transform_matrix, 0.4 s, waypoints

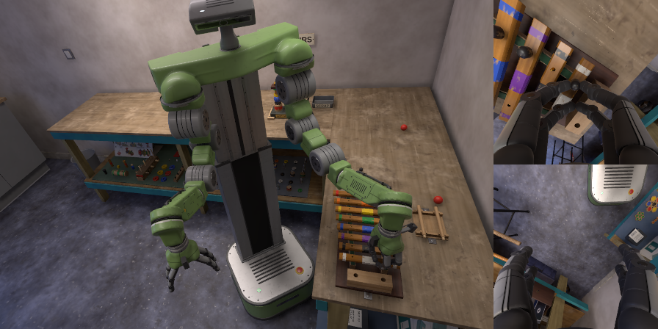R 387 -361 144, 0 0 -100, 0 100 0, 126, tips 18 -74 147, 18 74 147, -18 74 147, -18 -74 147. L 586 198 80, 0 0 -100, 99 -15 0, 11, tips 18 12 146, 18 -15 146, -18 -7 144, -18 8 144. Base. Camera 963 -277 955, -75 21 -62, 38 91 -15
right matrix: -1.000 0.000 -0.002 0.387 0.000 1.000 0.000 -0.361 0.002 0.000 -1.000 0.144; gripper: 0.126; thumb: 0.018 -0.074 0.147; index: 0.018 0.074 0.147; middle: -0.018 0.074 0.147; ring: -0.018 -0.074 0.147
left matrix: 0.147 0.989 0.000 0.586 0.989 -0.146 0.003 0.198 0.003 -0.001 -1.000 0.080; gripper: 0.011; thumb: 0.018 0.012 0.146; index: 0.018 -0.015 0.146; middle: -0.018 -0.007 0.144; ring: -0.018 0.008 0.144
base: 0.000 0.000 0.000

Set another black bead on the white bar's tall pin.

left matrix: 0.146 0.989 0.001 0.586 0.989 -0.146 0.003 0.197 0.003 0.000 -1.000 0.077; gripper: 0.009; index: 0.018 -0.014 0.146; middle: -0.018 -0.008 0.143; ring: -0.018 0.007 0.144
